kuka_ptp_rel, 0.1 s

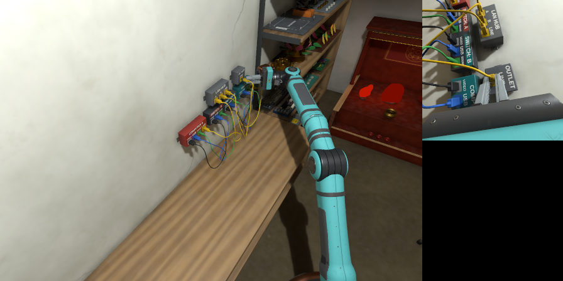R joints 45 39 48 89 89 3, 899 -524 355, 72 69 -1, 1 0 100, 12. Camera 213 449 1037, 52 -51 -68, -73 -68 -6

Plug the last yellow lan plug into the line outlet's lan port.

PTP_REL {A1 -0.22, A2 0.13, A3 -0.10, A4 0.03, A5 -0.55, A6 -0.07}
GRIP(0.0)
